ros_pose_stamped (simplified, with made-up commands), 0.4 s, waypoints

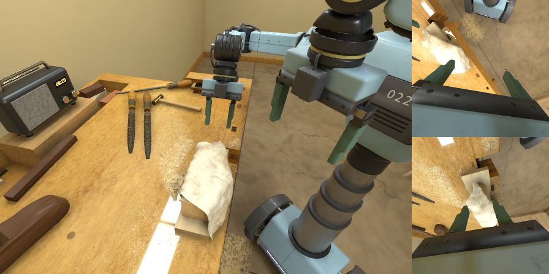R 392 -284 138, 30 30 -90, -70 72 1, 54. L 414 -16 299, 0 0 -100, 0 100 0, 110. Camera 692 128 517, -40 -64 -65, -85 52 2
right_pose: {position: {x: 0.3919, y: -0.2837, z: 0.1381}, orientation: {x: -0.367, y: 0.904, z: 0.085, w: 0.202}}
right_gripper: {position: 0.0536}
left_pose: {position: {x: 0.4140, y: -0.0163, z: 0.2994}, orientation: {x: 0.000, y: -1.000, z: 0.000, w: 0.000}}
left_gripper: {position: 0.1100}

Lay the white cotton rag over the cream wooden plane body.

right_pose: {position: {x: 0.3664, y: -0.3081, z: 0.2095}, orientation: {x: -0.366, y: 0.904, z: 0.085, w: 0.203}}
right_gripper: {position: 0.0994}
left_pose: {position: {x: 0.4142, y: -0.0163, z: 0.2994}, orientation: {x: 0.000, y: -1.000, z: 0.000, w: 0.000}}
